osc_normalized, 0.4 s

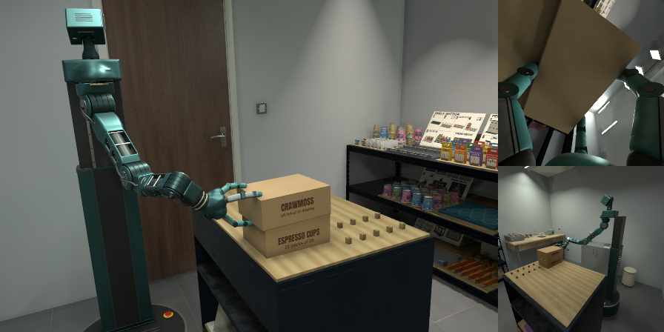R 559 401 180, -1 100 -7, 0 7 100, 122, tips 0 -80 151, 56 32 153, -56 32 153. Base. Camera 1561 -30 534, -90 39 -22, 41 91 -5

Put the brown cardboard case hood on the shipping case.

[0.002, 0.026, -0.027, -0.071, 0.016, -0.002, -0.45, 0.000, -0.013, 0.000, -0.017, 0.020, 0.003, 0.024, 0.013, 0.001, 0.000, 0.000, 0.000]
